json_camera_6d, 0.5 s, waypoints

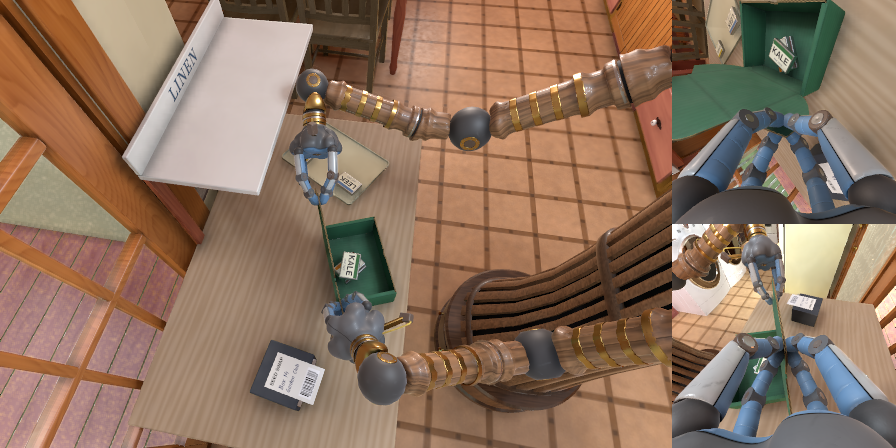R -42 -65 922, 6 100 -4, -70 7 71, 5, tips 0 -12 178, 11 1 178, 1 13 178, -10 -1 178. L 15 204 889, -22 -19 96, 87 41 28, 2, tips 0 10 178, 12 1 177, -1 -11 178, -13 -1 178. Base. Camera 1079, -3 -48 -88
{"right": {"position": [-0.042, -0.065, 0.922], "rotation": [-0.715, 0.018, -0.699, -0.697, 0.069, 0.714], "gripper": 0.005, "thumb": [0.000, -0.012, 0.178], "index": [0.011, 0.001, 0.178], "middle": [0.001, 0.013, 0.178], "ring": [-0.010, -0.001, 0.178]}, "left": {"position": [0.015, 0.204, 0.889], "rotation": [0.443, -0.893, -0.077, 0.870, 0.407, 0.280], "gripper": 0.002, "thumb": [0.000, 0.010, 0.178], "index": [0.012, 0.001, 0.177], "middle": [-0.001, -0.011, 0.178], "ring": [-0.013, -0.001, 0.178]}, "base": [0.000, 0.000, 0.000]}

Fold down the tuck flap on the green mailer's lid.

{"right": {"position": [-0.028, -0.068, 0.924], "rotation": [-0.528, -0.066, -0.847, -0.849, 0.023, 0.528], "gripper": 0.000, "thumb": [0.000, 0.009, 0.164], "index": [-0.020, -0.002, 0.155], "middle": [-0.001, -0.018, 0.156], "ring": [0.019, 0.000, 0.155]}, "left": {"position": [0.015, 0.204, 0.888], "rotation": [0.431, -0.897, -0.097, 0.880, 0.394, 0.264], "gripper": 0.000, "thumb": [0.000, -0.010, 0.163], "index": [-0.017, -0.001, 0.157], "middle": [0.000, 0.020, 0.156], "ring": [0.017, 0.001, 0.157]}, "base": [0.000, 0.000, 0.000]}
